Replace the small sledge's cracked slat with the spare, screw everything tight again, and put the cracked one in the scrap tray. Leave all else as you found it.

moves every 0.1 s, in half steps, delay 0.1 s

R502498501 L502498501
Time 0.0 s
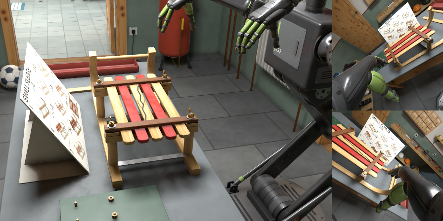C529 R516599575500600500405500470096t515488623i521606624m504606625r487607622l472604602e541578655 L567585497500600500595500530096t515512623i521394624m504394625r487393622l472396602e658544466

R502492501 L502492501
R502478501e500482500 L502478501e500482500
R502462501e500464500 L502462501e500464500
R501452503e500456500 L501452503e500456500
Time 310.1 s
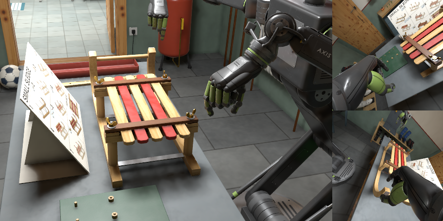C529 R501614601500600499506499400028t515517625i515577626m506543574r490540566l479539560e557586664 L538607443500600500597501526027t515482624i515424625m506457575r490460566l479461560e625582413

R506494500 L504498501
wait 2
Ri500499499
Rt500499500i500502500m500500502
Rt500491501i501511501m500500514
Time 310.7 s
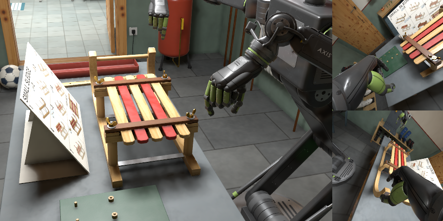C529 R502613602500600499506499400027t515517625i515576625m506543574r490540566l479539560e557586664 L538607443500600500597501526027t515482624i515424625m506457575r490460566l479461560e625582413

Rt500481501i502520501m499515536
Rt500475499i504521499m499548546
Rt501480497i505515498m499560533
Ri506510498m502540513
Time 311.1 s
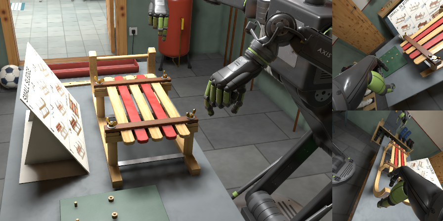C529 R502613602500600499506499400076t514495625i518599626m504573621r490540566l479539560e557586664 L538607443500600500597501526027t515482624i515424625m506457575r490460566l479461560e625582413

Rm502521501
hold
Rm500505499
hold
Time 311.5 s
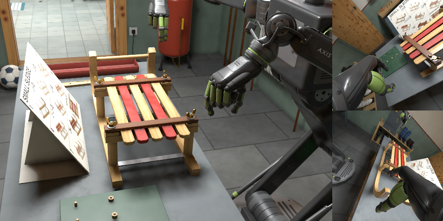C529 R502613602500600499506499400096t515488623i523605625m506605626r490540566l479539560e557586664 L538607443500600500597501526027t515482624i515424625m506457575r490460566l479461560e625582413

hold
B500499501
B503493504
B508483509
B513473515
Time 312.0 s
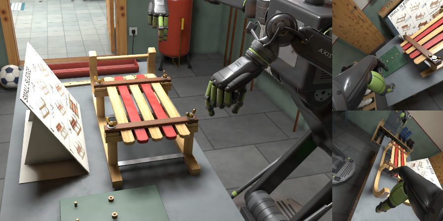C529 R500612602500600500508500400096t515488623i523605625m506606625r490540566l479539560e553586666 L538607443499600500596501527027t515482624i515424625m506457575r490460566l479461560e625582416

B518463521
B523454526
B526448529
B527446531
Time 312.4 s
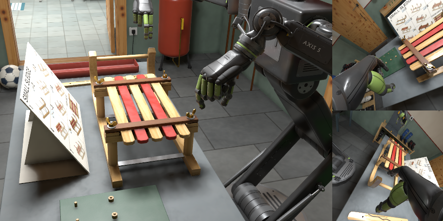C529 R484613608500600499514499401096t515488623i523605625m506606625r490540566l479539560e537586673 L532607453499600500594501533027t515482624i515424625m506457575r490460566l479461560e621582427

B528444532
B528445532
B526448530
B524452527
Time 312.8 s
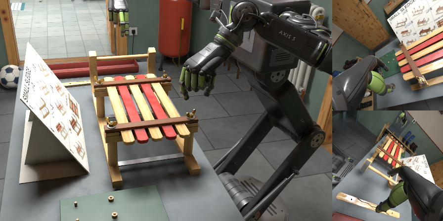C529 R456613615500600499525499403096t515488623i523605625m506606625r490540566l479539560e499586686 L521607466500600500590500543027t515482624i515424625m506457575r490460566l479461560e613583452

B520459524
R507496497 B515468519
R508494496502500501500 B510478512
B506489506
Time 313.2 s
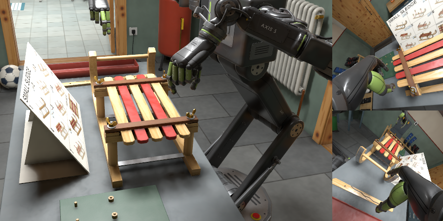C529 R442614617501600499530499405096t515488623i523605625m506606625r490540566l479539560e483586690 L515607472500600499588500548027t515482624i515424625m506457575r490460566l479461560e609583462

hold
L505500496
hold
hold
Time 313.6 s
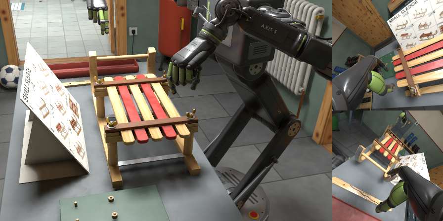C529 R442613616500600500531500405096t515488623i523605625m506606625r490540566l479539560e479586691 L516607471499600500587501549027t515482624i515424625m506457575r490460566l479461560e608583464

hold
hold
hold
hold
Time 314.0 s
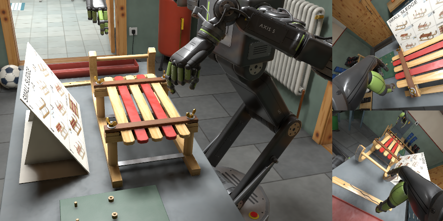C529 R441613617500600500531500405096t515488623i523605625m506606625r490540566l479539560e479586691 L515607472500600500587500549027t515482624i515424625m506457575r490460566l479461560e608583464

hold
hold
hold
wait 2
R502510501t500511502i501494501m500494500
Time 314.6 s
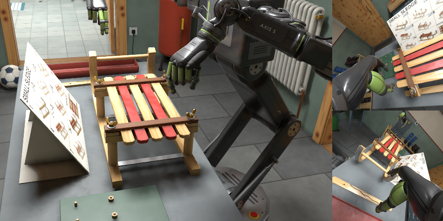C529 R441613617500600500531500405096t515488623i523605625m506606625r490540566l479539560e479586691 L515607472500600500587501549027t515482624i515424625m506457575r490460566l479461560e608583464

R502522501t500518502i501488501m500488500
R502538501m500488500
R500552500t500511500i500494498m500488500
R499566502t499511500i500493499m500488500
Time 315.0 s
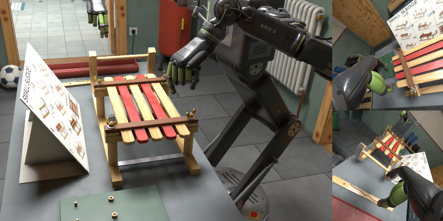C529 R441618617500600500531500405076t516503625i524593627m506595625r490540566l479539560e480587691 L515607472500600500587501549027t515482624i515424625m506457575r490460566l479461560e608583464

R499576502t500512499i500490499m500488500
R500578503t500505500i500488500m500488500
R500576503t500503500i500495500m500495500
R500570503t500502500i500495500m500496500
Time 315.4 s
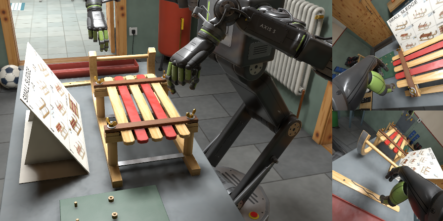C529 R441635617501600500531500405051t515515624i524582625m506580625r490540566l479539560e481591692 L515607472500600500587500549027t515482624i515424625m506457575r490460566l479461560e608583464

R499562502t500503500i500498500r500500499
R499552502t501514497i499492499m500492498r500500497l500500498
R500544500t500504500i500497500m500498500r500500499l500499500
R502534501t500497500i500500501m500501500r500500501
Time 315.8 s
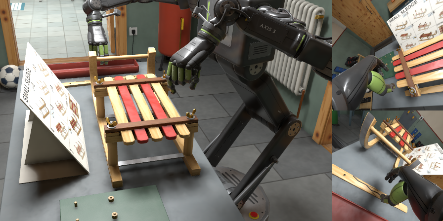C529 R440649617501600500531500405040t515520624i524576625m506575625r490540565l479539559e481594692 L515607472500600500587501549027t515482624i515424625m506457575r490460566l479461560e608583464

R502524501i500502501l500500501
R502510501i500501500
R502502501
hold
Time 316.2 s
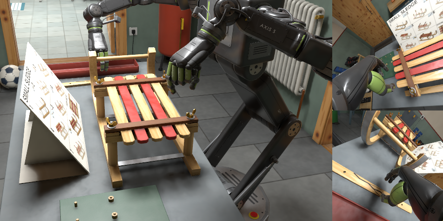C529 R440655617500600500531500405043t515517624i524576625m506576625r490540566l479539560e481595692 L515607472500600500587501549027t515482624i515424625m506457575r490460566l479461560e608583464

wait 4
R502506501t500504500i500498500m500499500
R502518501t501514498i500493499m500494499r500500498l500500498e498496499
R504528501500498500500t500506500i500497500m500498500r500500499l500500499
R504532501500496500500t501514497i499492499m500493499r500500498l500500498
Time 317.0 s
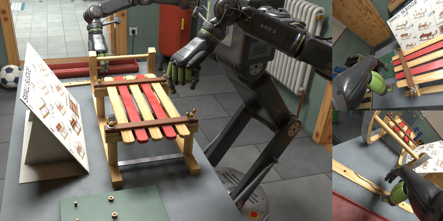C529 R440657617500600500531500405036t516522624i524573625m506574625r490540566l479539559e481595691 L515607472500600500587501549027t515482624i515424625m506457575r490460566l479461560e608583464

R503534502t499494501i500502500m500501501r500500501l500500501
R502534501
R502530501i501504501
R503526500
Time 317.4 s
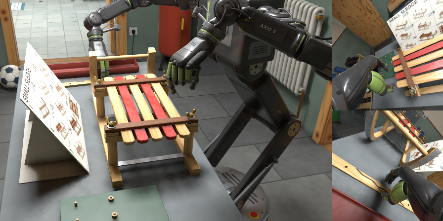C529 R440665617501600500532500405032t515524624i523572625m506572625r490540565l479539559e480597690 L515607472500600500587500549027t515482624i515424625m506457575r490460566l479461560e608583464

R503520500
R502518501
R502514501
R502508501
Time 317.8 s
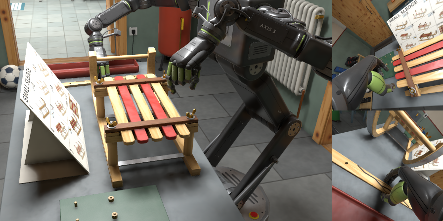C529 R440671617501600500532500405037t515521624i524573626m506573625r490540566l478539559e479600689 L515607472500600500587501549027t515482624i515424625m506457575r490460566l479461560e608583464

R502502501
R502502501
hold
Ri499501500
Rt500505500i500495500m500495500
hold
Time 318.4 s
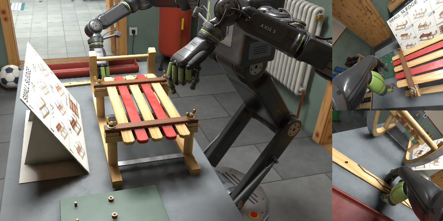C529 R440672617501600499532499405036t515521624i524572625m506573625r490540566l478539559e479600689 L516607472500600500587501549027t515482624i515424625m506457575r490460566l479461560e608583464

Ri500495500m500495500
Rt500499500i500494500m500495500
Ri499494500m500495500
Ri499493500m501500500
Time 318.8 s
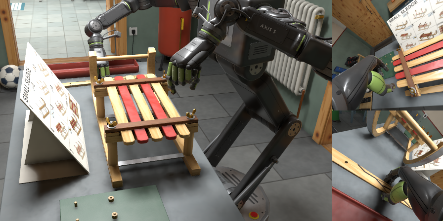C529 R440671617501600499532499405029t515523624i524568626m506567626r490540566l478539559e479600689 L516607472500600500587501549027t515482624i515424625m506457575r490460566l479461560e608583464

Ri499492499
Ri500492499m500502500
Rt501505499i500495498m499497499
Rt501516497i499492498m499492498r500500498l501500498
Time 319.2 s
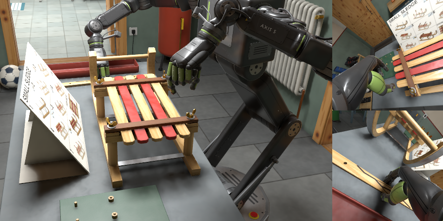C529 R440671617501600499532499405029t515521624i524564626m507567626r490540566l478539559e479600689 L516607472500600500587501549027t515482624i515424625m506457575r490460566l479461560e608583464

Rt502525493i498488496m500488496r500500497
Rt502526492i497486495m500489495l501500497
Rt503526492i497484495m499488495r500500497
R502500504m499488495r500500497l500500498
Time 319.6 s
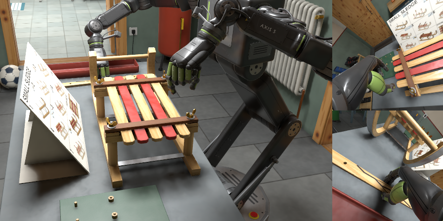C529 R440671617501600499532499405024t515525624i524564626m506564625r491540562l479539556e479600689 L516607472500600500587501549027t515482624i515424625m506457575r490460566l479461560e608583464

R499496504r500500497l500500498
R499490504r500500497l500500498
R500480503
R503464500i498485495r500501497l500501498
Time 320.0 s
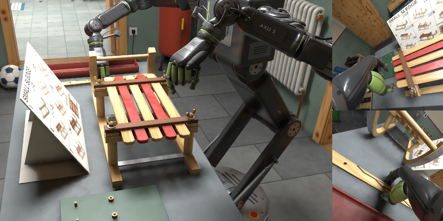C529 R440671618501600500532500405024t515524624i524563626m506564625r491540559l479539554e479600689 L515607472500600500587500549027t515482624i515424625m506457575r490460566l479461560e608583464

R500450500
R488446511
R474452523r499501499l500501499
R452466540500502500500
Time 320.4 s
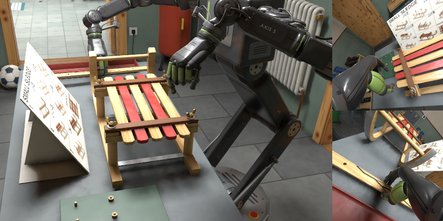C529 R438661619500600500532500405024t515524624i524563626m506564625r491541557l479540552e480597691 L516607472500600500587501549027t515482624i515424625m506457575r490460566l479461560e608583464

R434476556
R429484560500502500500r500502499l500501499
R433486558500502500500
R442488552502502501500e476498471
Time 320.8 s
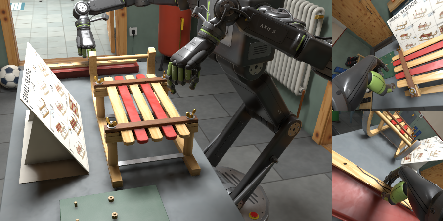C529 R421656632501600499530499405024t515524624i524563626m506564625r490543556l478542551e477597686 L515607472500600500587501549027t515482624i515424625m506457575r490460566l479461560e608583464

R451490542502502501500
R464490531
R475492522500502500500
R489496512
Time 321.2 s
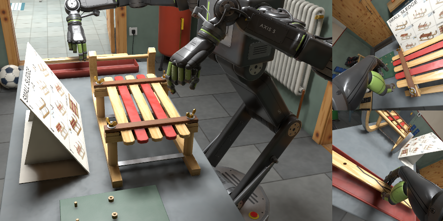C529 R413654639500600500529499404024t515524624i524563626m506564625r490543556l478542551e473597681 L515607472500600500587501549027t515482624i515424625m506457575r490460566l479461560e608583464

R498496503
hold
R503498500502500501500
R503498500
